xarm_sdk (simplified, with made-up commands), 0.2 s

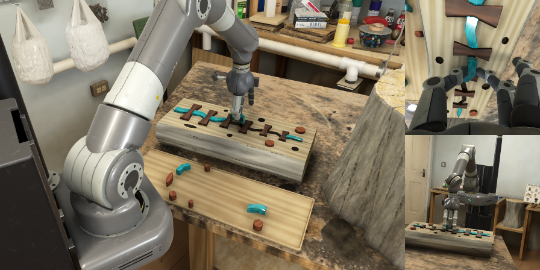R 636 329 161, 4 3 -100, 76 65 5, 15, tips 0 -22 176, 30 95 176, 0 17 178, -30 95 176. Base. Camera -34 -510 794, 43 70 -57, 85 -52 0
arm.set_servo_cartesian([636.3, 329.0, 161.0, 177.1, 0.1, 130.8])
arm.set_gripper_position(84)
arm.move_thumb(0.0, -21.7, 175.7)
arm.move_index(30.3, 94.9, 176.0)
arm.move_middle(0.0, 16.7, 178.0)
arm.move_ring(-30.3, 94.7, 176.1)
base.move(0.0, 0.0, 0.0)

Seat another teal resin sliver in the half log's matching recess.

arm.set_servo_cartesian([635.6, 329.6, 156.8, 176.9, 0.0, 131.0])
arm.set_gripper_position(3)
arm.move_thumb(0.0, -12.3, 172.1)
arm.move_index(30.3, 94.8, 176.1)
arm.move_middle(0.0, 1.9, 172.2)
arm.move_ring(-30.3, 94.6, 176.1)
